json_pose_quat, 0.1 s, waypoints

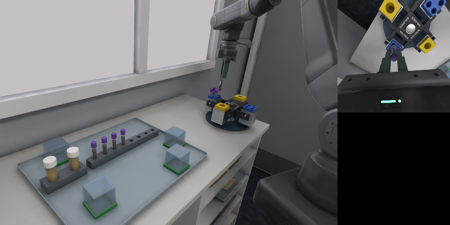R 647 -92 1024, -1 0 -100, -93 36 1, 14. Base. Camera -130 561 1264, 81 -41 -42, -41 -91 8
{"arm": {"position": [0.647, -0.092, 1.024], "rotation": [0.004, 0.566, -0.824, 0.000], "gripper": 0.014}, "base": [0.000, 0.000, 0.000]}

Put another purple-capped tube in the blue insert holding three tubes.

{"arm": {"position": [0.646, -0.092, 1.019], "rotation": [-0.002, 0.563, -0.827, 0.001], "gripper": 0.009}}
